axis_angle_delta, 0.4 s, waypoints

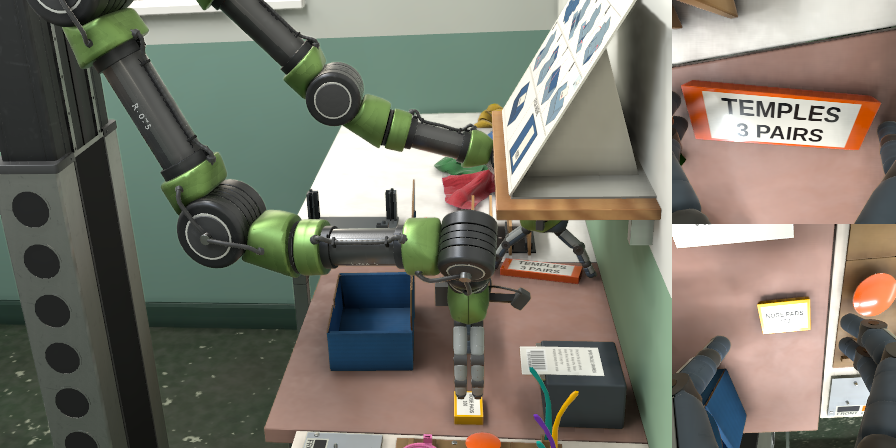R 580 -228 80, 0 0 -100, 2 -100 0, 100, tips 0 -59 145, 12 58 147, -12 58 147. L 714 234 10, 0 0 -100, 97 -24 0, 126, tips 0 92 134, 12 -91 136, -12 -91 136. Base. Camera 599 -1331 776, -17 91 -39, 99 15 -7

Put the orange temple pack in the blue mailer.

right position: 0.0 0.0 0.0; thumb: 0.0 0.0 0.0; index: 0.0 0.0 0.0; middle: 0.0 0.0 0.0
left position: -0.2 0.0 0.1; thumb: 0.0 0.0 0.0; index: 0.0 0.1 0.0; middle: 0.0 0.0 0.0
base: 0.0 0.0 0.0
